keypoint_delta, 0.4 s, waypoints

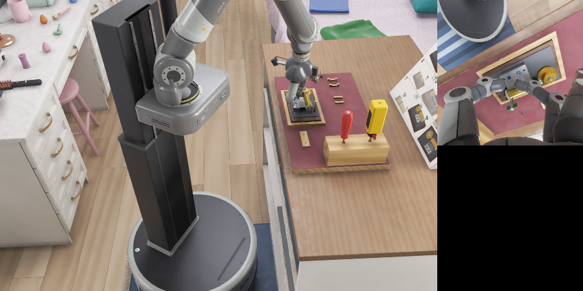R 227 971 1269, -1 100 2, 49 -1 87, 15, tips 0 -21 158, 30 125 157, 0 18 161, -30 123 159. Base. Camera 1066, -4 68 73, 100 6 0

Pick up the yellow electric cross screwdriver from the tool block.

R499467502500499492505500499t500500501i500501500m500500500r500502498
